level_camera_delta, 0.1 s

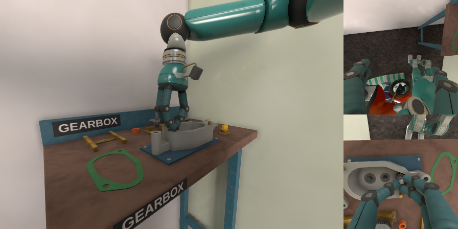R 4 82 343, -1 99 -13, -72 -10 -69, 1, tips 0 -11 145, 12 12 147, -12 3 144. L -425 -198 -54, 0 100 0, 82 0 57, 126, tips 0 75 145, 12 -74 147, -12 -74 147. Base. Head -34 10. Camera 146, 0 17 99, 100 0 0

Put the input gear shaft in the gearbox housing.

R499499498500500500506t500497500i500504500m500505501 B500500500
